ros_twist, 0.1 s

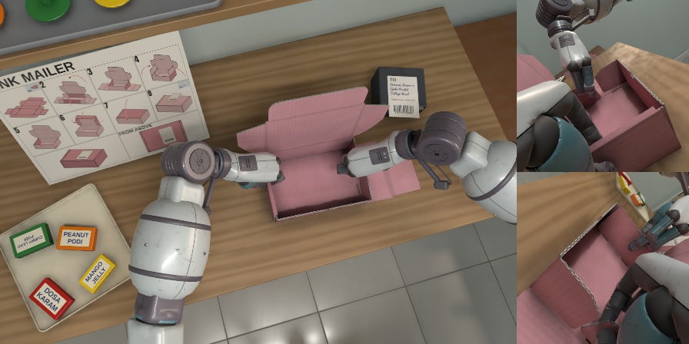R 843 -110 36, 32 -2 -95, 4 100 -1, 0, tips 24 45 132, 28 64 135, 9 56 78. L 855 116 53, -1 -21 -98, 9 97 -21, 0, tips 23 -46 151, 24 -72 154, 8 -56 79. Camera 619 225 1007, 26 -10 -96, -29 -96 2

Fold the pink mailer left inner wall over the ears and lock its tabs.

right_twist: {linear: {x: 0.000, y: 0.001, z: 0.000}, angular: {x: 0.00, y: 0.00, z: 0.00}}
right_gripper: {position: 0.000}
right_thumb: {thumb_x: 0.000, thumb_y: 0.000, thumb_z: 0.000}
right_index: {index_x: 0.000, index_y: 0.000, index_z: 0.000}
right_middle: {middle_x: 0.000, middle_y: 0.000, middle_z: 0.000}
left_twist: {linear: {x: -0.001, y: 0.008, z: -0.005}, angular: {x: -0.39, y: 0.05, z: 0.00}}
left_gripper: {position: 0.000}
left_thumb: {thumb_x: 0.000, thumb_y: 0.000, thumb_z: 0.000}
left_index: {index_x: 0.000, index_y: 0.000, index_z: 0.000}
left_middle: {middle_x: 0.000, middle_y: 0.000, middle_z: 0.000}
